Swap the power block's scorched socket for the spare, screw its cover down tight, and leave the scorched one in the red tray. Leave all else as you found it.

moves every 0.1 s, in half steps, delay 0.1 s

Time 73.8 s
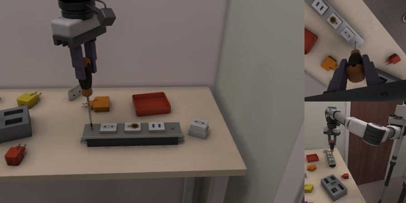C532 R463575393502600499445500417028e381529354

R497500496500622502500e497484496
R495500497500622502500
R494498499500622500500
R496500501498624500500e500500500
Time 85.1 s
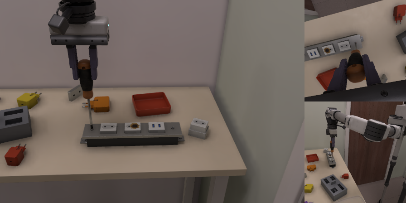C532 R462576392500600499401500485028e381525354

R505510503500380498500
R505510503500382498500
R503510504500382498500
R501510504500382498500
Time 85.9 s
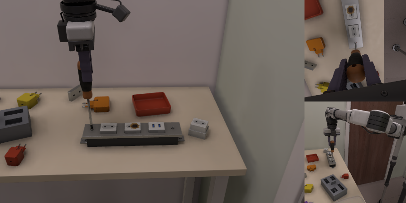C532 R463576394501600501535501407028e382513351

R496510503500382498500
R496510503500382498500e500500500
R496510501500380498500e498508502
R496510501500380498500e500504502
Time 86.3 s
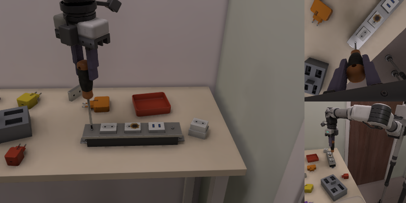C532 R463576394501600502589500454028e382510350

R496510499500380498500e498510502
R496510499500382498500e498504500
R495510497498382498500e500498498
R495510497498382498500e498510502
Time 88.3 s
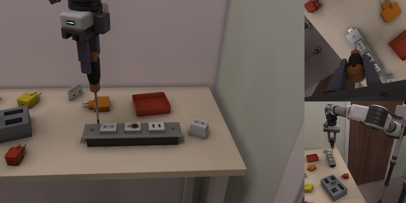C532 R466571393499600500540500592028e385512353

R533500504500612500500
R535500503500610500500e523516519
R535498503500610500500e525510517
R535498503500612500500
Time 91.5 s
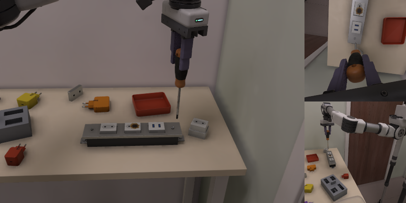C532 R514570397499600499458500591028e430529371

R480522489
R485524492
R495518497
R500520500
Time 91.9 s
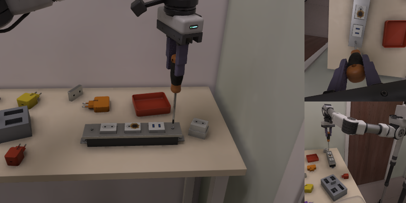C532 R512574395499600500458500591028e426530371

R500524500500492500500
R500518498500450500500
R501510496500406498500
R504510497498382498500
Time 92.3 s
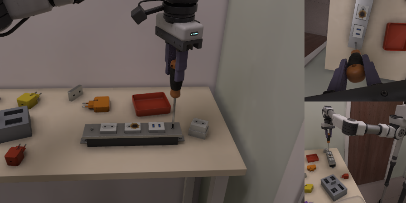C532 R512577395499600500439500579028e425532371

R506510497498378500500
R506510499498376500500e506504501
R506510499500376500500
R504510501500376498500
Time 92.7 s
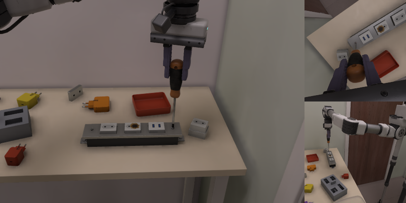C532 R513577394500600499401500516028e426531371

R504510501500376498500
R505508503500376498500
R505508503500376500500
R503508504498376500500
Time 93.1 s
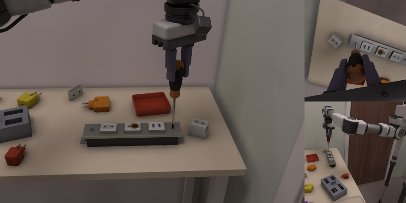C532 R514577395501600500425501434028e426530371

R501508504500376500500
R501508504500376498500e500498500
R499508504498376500500
R499508506498376500500
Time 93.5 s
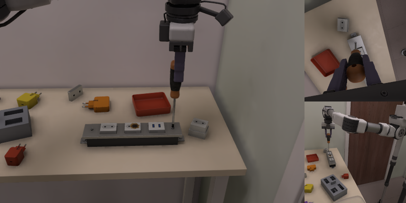C532 R514577396502600501503501400028e426528370

R497508505498378500500
R496508503500378500500
R494508503500376500500
R494508503498376500500
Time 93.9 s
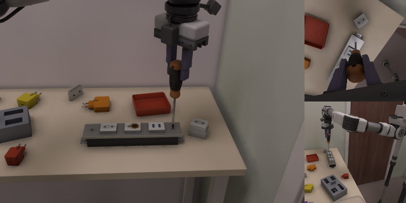C532 R514577397501600502585500447028e426525370

R494508501498376498500
R496508499498376500500e502496500
R496508499498384500500
R498508498498424500500
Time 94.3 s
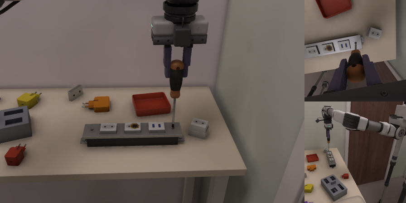C532 R513577397500600502595500531028e426523370

hold
hold
hold
R502498498
R502490498498508500500
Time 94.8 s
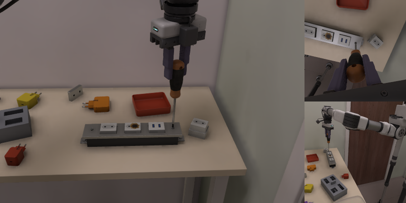C532 R512577397500600501586500552028e426522369

R504488497498548502500
R504490499500592500500
R504498501500616500500
R504500501500622500500
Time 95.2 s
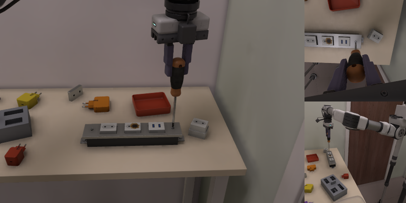C532 R513575397499600501598500522028e426522369

R506500499500624502500
R506500497500622502500
R503500495500622500500
R501500496500622500500
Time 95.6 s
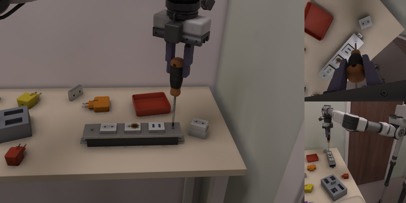C532 R514575396500600501579501439028e427525370

R499500496500622500500
R501500496500622502500e500518502
R499500496500624502500
R499500494500624502500
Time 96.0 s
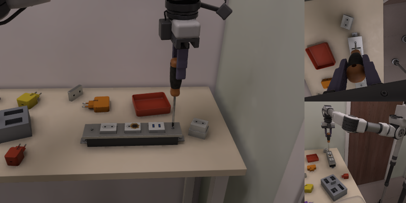C532 R514575395501600500493501400028e427528370

R497498494498622502500
R497498496498622502500
R496500499500622500500
R496500499500622500500
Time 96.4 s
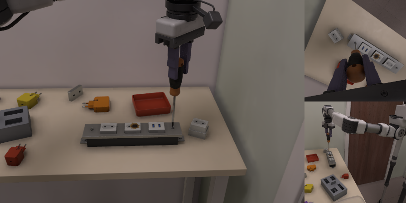C532 R514575395501600499419500442028e426530371

R494500499500624500500
R496500499500624502500
R494500501500622502500
R496500503500622502500
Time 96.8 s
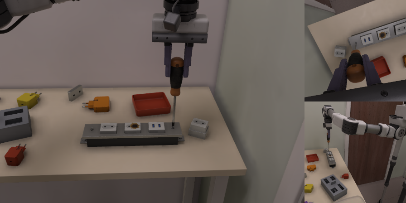C532 R513575394500600499401500514028e426531371

R497500505500622500500e502512502
R496500503500616500500
R498500502500574502500
R498500500500530502500
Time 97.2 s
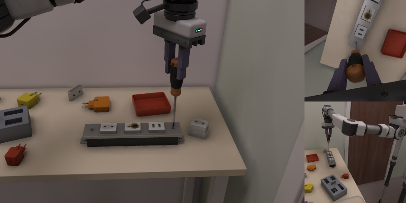C532 R512575395499600499446501584028e426532371

hold
hold
R500498502
R501500504
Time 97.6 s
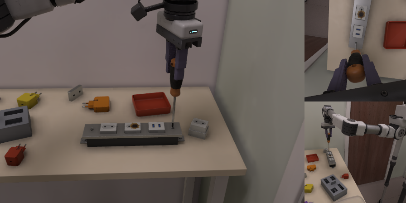C532 R512575395499600499458500591028e426532371

R500508502
R502516500500492500500
R502512498500452498500
R504506497500408498500
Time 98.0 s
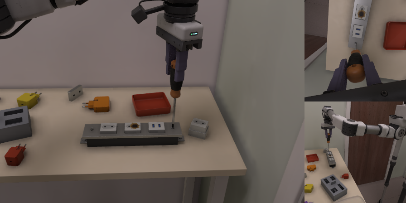C532 R512577395499600499453500588028e426533371

R504506497500382498500
R506506497500376500500
R506506497500376498500
R508506499500376498500e500502500
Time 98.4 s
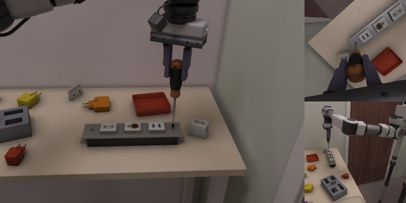C532 R513577395500600499401500516028e426531371

R506506501500376498500e504504501
R506506503500376498500
R506506503500376498500
R505506503500376498500
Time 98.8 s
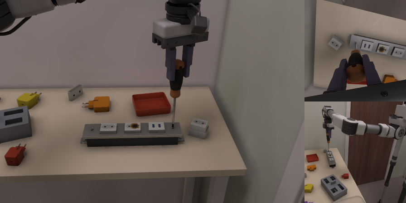C532 R514577395501600499418500443028e427531371

R505506505502376498500
R503506506500376498500
R503506506500376498500
R501506506502376498500e498502500
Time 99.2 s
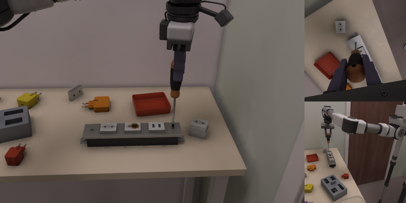C532 R514577396501600500492500400028e427529371

R499506506502376498500
R499506506502376498500
R497506505500376498500
R497506505502376498500
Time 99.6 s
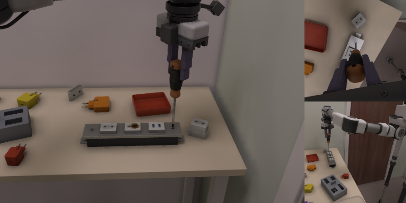C532 R514577397501600501571500430028e427528371

R496506503502376498500
R496506501502376498500
R496506501500376498500
R496506501500384498500
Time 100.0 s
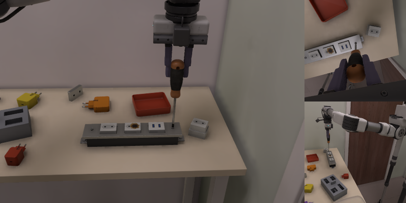C532 R513577397500600502600500510028e426526370

R498506500500424500500
hold
R500506500500494500500
R500506500
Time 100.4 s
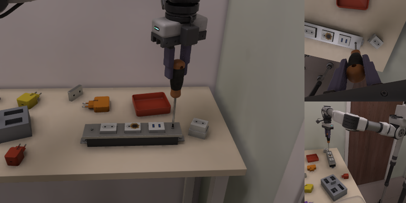C532 R513577397499600501586501551028e427524370

R500504500
R500496498
R500488498500508498500
R502488498500548498500
R504492499500592500500
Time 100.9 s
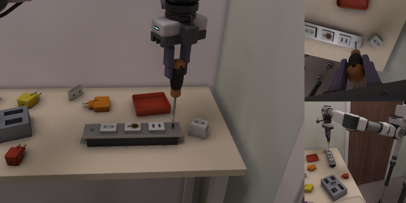C532 R513575397500600501588500547028e426524370

R506498501500618502500
R506500501500622502500
R504500497500622500500e503518504
R503500495500622500500
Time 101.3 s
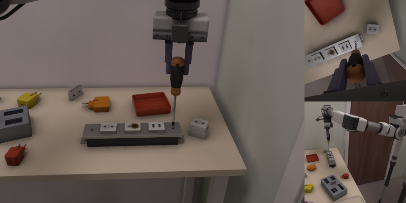C532 R514575397500600501598500478028e427525370

R504500497500622500500
R504500497500622502500
R501500496500622502500
R499500494500624502500
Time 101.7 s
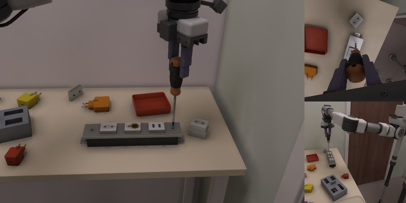C532 R514575396501600501546500411028e427528370

R499500494500624502500
R499500494498622502500
R497500496498622500500e500516502
R495500497500622500500
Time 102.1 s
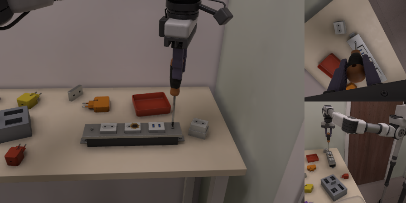C532 R514575395501600500461500408028e427529371

R495500497500622500500
R495498497500622502500
R496500499500624502500
R496500501500624502500
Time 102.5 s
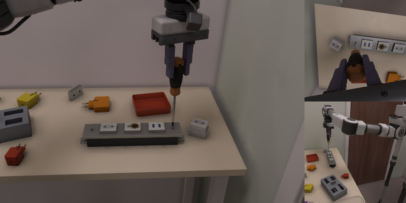C532 R513575394500600499404500470028e426531371

R494500501500622502500
R494498503500622502500e494482497
R496500503500624500500
R499498504500616500500
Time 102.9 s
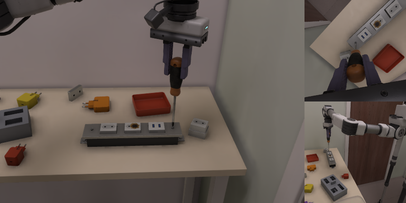C532 R512575395499600499416500555028e426530371

R498500502500574500500
hold
R500500500500504500500
R500500500
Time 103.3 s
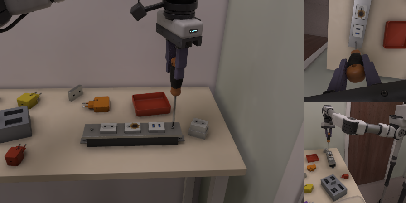C532 R512575395499600500457500590028e426530371

hold
hold
R498504498500502500500
R498512498
R500516500500492500500
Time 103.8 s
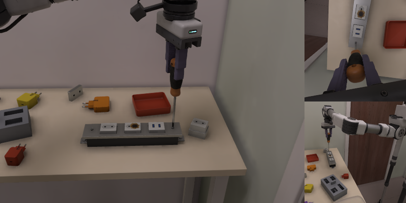C532 R512576395499600500458500591028e425530371

R502512498500450500500
R504508497498406500500
R504508497498382500500
R504508497498378500500
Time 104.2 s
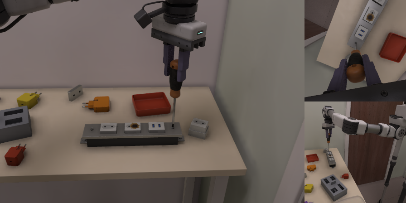C532 R512577395500600499424500565028e425530371

R506508497500376500500
R506508499500376500500
R504508501498376500500
R504508501498376498500
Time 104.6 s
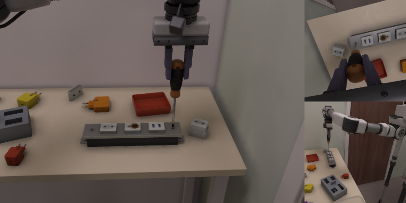C532 R513577394500600499401500483028e426528370

R503508504500376500500
R503508504498376500500
R503508504498376500500
R501508504498376500500
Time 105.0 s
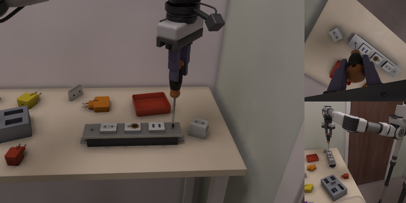C532 R514577395501600500450500413028e426526370

R501508504498376500500e502496500
R499508504498374500500
R499508504498374500500
R497508505498376500500
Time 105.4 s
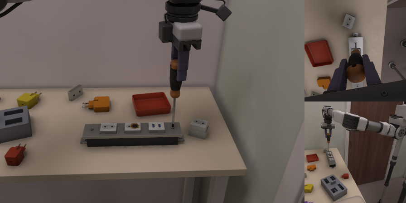C532 R514576396501600501535501406028e426524370

R494508503498376498500
R494508503498376498500
R494508501498376500500
R496508501498376500500
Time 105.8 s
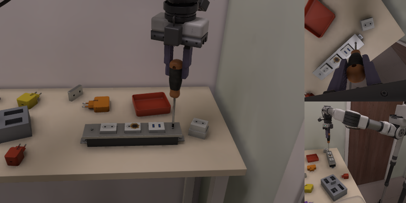C532 R513576397501600502594499467028e425520369

R496508499498376500500
R496508499498384500500
R498508498498424500500
R500508498498468500500
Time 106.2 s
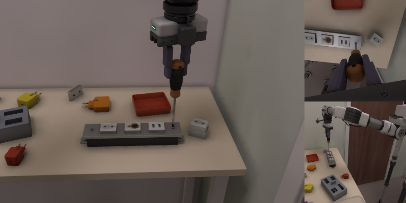C532 R512576397500600502589500546028e426516368

R500508498
hold
hold
R500498500500500500500
R502490500500508502500
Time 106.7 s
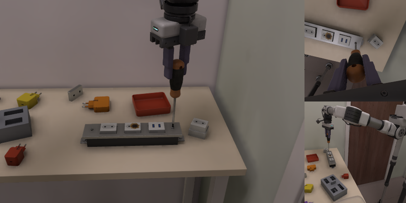C532 R512576397500600502585499552028e426515368

R504488499500548502500
R506492499500594502500
R504498501500618500500
R504500501500622500500e497528506
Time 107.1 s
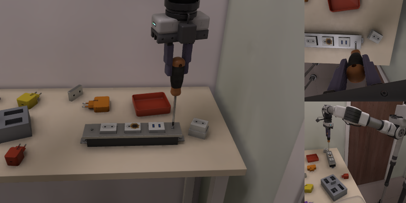C532 R513575397499600502598500521028e426516368

R504500499500622500500
R506500497500622500500
R506498497500622500500
R503500495500622502500
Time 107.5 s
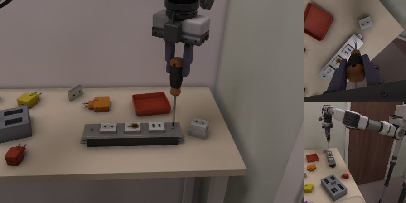C532 R514575397502600502579500439028e426521369

R501500496500622502500
R501500494500622502500
R499500494500622500500
R499500494500624500500
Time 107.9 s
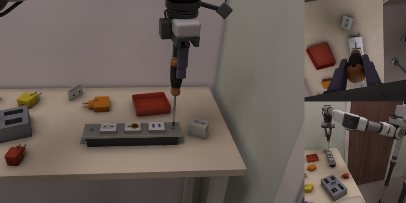C532 R514575395502600500493500400028e426525370

R497500496500624502500
R497500496500622502500
R495500497500622502500
R494500499500622502500
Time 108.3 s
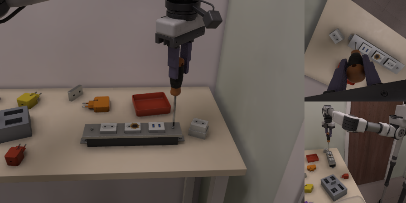C532 R514575395501600499426500433028e426526370

R494500499500622502500
R496500499498622502500
R496500501498624502500
R496500503500624500500
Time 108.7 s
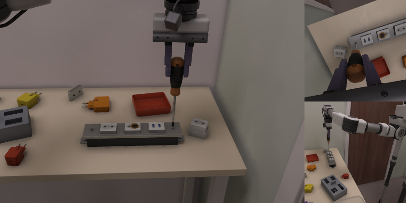C532 R513575394499600498403500525028e427528371

R495500505500622500500
R495498505500614502500
R498498502500574502500
R500500500500530500500
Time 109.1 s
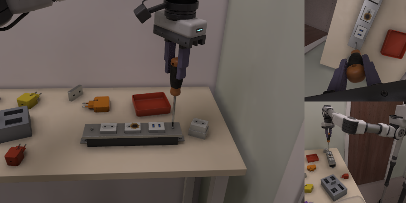C532 R512575395498600499446500584028e427529371

R500500500
hold
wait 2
R502502502
R502508502
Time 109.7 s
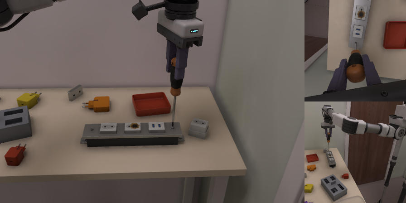C532 R512575395498600499457500590028e427529371

R500514502500494500500e500518502
R500512498500454500500e496512501
R502508498500410498500e498502500
R506508497500388498500e500498500
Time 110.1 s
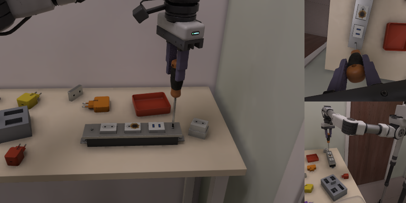C532 R512576395498600499447500585028e427531371

R506508497500382500500
R506508497500382500500
R506508499500382498500
R506508501500382498500
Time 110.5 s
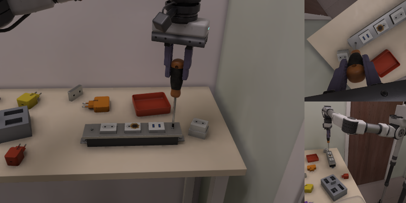C532 R513576395499600498402499520028e427530371

R506508501500388498500
R504508501500426498500
hold
hold
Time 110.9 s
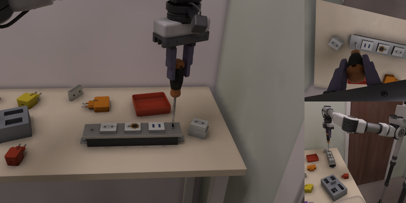C532 R514576395500600498414499449028e427528370

hold
R500498498
R500490498502508500500
R497488496500546500500
R495492497500588500500
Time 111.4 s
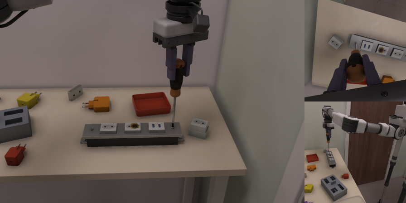C532 R514576395500600499413500450028e427528370

R494500499500612500500
R494500501500616502500
R496500501500618502500
R496500503500618502500
